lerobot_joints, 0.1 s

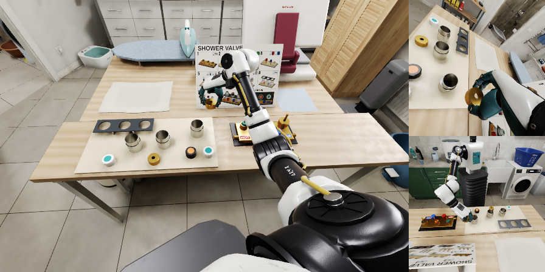R joints 39 30 87 52 -94 -34, 567 -353 144, 0 0 -100, 77 64 0, 38, tips 15 20 124, 25 72 125, 6 73 125, -10 42 56, -22 41 51. Torso joints 335. Base. Camera 81 -43 630, 54 -32 -78, -48 -88 2
{"j1.pos": 39.4, "j2.pos": 29.9, "j3.pos": 86.9, "j4.pos": 52.2, "j5.pos": -94.4, "j6.pos": -33.9, "grip.pos": 39, "thumb_x.pos": 14.8, "thumb_y.pos": 20.0, "thumb_z.pos": 124.3, "index_x.pos": 24.6, "index_y.pos": 72.4, "index_z.pos": 125.2, "middle_x.pos": 5.7, "middle_y.pos": 72.8, "middle_z.pos": 125.5, "ring_x.pos": -10.4, "ring_y.pos": 41.9, "ring_z.pos": 56.2, "little_x.pos": -21.9, "little_y.pos": 41.4, "little_z.pos": 50.9, "t1.pos": 335.2, "forward.pos": 0.0, "left.pos": 0.0, "turn_left.pos": 0.0}

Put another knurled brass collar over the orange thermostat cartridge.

{"j1.pos": 39.5, "j2.pos": 29.8, "j3.pos": 86.9, "j4.pos": 52.1, "j5.pos": -94.5, "j6.pos": -33.9, "grip.pos": 24, "thumb_x.pos": 18.0, "thumb_y.pos": 54.2, "thumb_z.pos": 113.0, "index_x.pos": 22.1, "index_y.pos": 54.8, "index_z.pos": 120.7, "middle_x.pos": 5.5, "middle_y.pos": 54.3, "middle_z.pos": 119.1, "ring_x.pos": -10.2, "ring_y.pos": 41.7, "ring_z.pos": 56.4, "little_x.pos": -21.2, "little_y.pos": 40.6, "little_z.pos": 51.3, "t1.pos": 335.2, "forward.pos": 0.0, "left.pos": 0.0, "turn_left.pos": -4.5}
